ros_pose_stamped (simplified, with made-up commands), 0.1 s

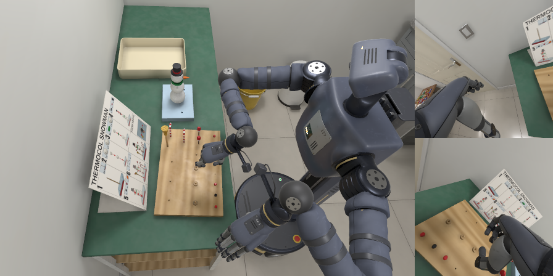R 492 10 163, 7 -10 -99, 99 9 6, 16, tips 17 25 106, 17 69 107, 6 43 74, -10 40 66, -22 39 59. L 462 316 349, 0 0 -100, -92 -38 0, 96, tips 15 12 123, 21 -106 124, 4 -106 125, -13 -107 122, -28 -104 102. Base. Camera 619 469 1090, -12 -53 -84, -99 11 7
right_pose: {position: {x: 0.4916, y: 0.0101, z: 0.1633}, orientation: {x: 0.676, y: 0.735, z: -0.014, w: 0.058}}
right_gripper: {position: 0.0162}
right_thumb: {thumb_x: 0.0166, thumb_y: 0.0251, thumb_z: 0.1059}
right_index: {index_x: 0.0171, index_y: 0.0695, index_z: 0.1074}
right_middle: {middle_x: 0.0057, middle_y: 0.0432, middle_z: 0.0738}
right_ring: {ring_x: -0.0096, ring_y: 0.0399, ring_z: 0.0656}
right_little: {little_x: -0.0217, little_y: 0.0389, little_z: 0.0591}
left_pose: {position: {x: 0.4621, y: 0.3158, z: 0.3494}, orientation: {x: 0.831, y: -0.557, z: 0.000, w: 0.002}}
left_gripper: {position: 0.0960}
left_thumb: {thumb_x: 0.0151, thumb_y: 0.0120, thumb_z: 0.1231}
left_index: {index_x: 0.0211, index_y: -0.1057, index_z: 0.1242}
left_middle: {middle_x: 0.0040, middle_y: -0.1062, middle_z: 0.1253}
left_ring: {ring_x: -0.0125, ring_y: -0.1069, ring_z: 0.1215}
left_little: {little_x: -0.0281, little_y: -0.1044, little_z: 0.1022}
base: {forward: 0.0000, left: 0.0000, turn_left: 0.000}

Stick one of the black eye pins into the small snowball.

right_pose: {position: {x: 0.4857, y: 0.0410, z: 0.1384}, orientation: {x: 0.624, y: 0.775, z: -0.027, w: 0.099}}
right_gripper: {position: 0.0164}
right_thumb: {thumb_x: 0.0165, thumb_y: 0.0251, thumb_z: 0.1059}
right_index: {index_x: 0.0171, index_y: 0.0695, index_z: 0.1073}
right_middle: {middle_x: 0.0057, middle_y: 0.0433, middle_z: 0.0739}
right_ring: {ring_x: -0.0096, ring_y: 0.0400, ring_z: 0.0655}
right_little: {little_x: -0.0208, little_y: 0.0386, little_z: 0.0597}
left_pose: {position: {x: 0.4621, y: 0.3155, z: 0.3493}, orientation: {x: 0.831, y: -0.557, z: 0.000, w: 0.002}}
